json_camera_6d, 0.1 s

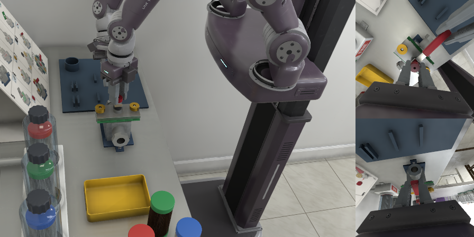R -205 -111 1213, 7 99 8, 94 -9 32, 23. L -170 -62 1120, -14 75 65, 63 -44 64, 23. Base. Camera 1698, 14 -75 -65
{"right": {"position": [-0.205, -0.111, 1.213], "rotation": [-0.322, -0.050, 0.945, 0.944, -0.087, 0.317], "gripper": 0.023}, "left": {"position": [-0.170, -0.062, 1.120], "rotation": [-0.764, -0.498, 0.410, 0.630, -0.438, 0.642], "gripper": 0.023}, "base": [0.000, 0.000, 0.000]}

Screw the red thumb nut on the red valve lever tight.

{"right": {"position": [-0.206, -0.111, 1.213], "rotation": [-0.322, -0.051, 0.945, 0.944, -0.087, 0.317], "gripper": 0.023}, "left": {"position": [-0.170, -0.062, 1.120], "rotation": [-0.395, -0.642, 0.657, 0.908, -0.163, 0.385], "gripper": 0.000}, "base": [0.000, 0.000, 0.000]}
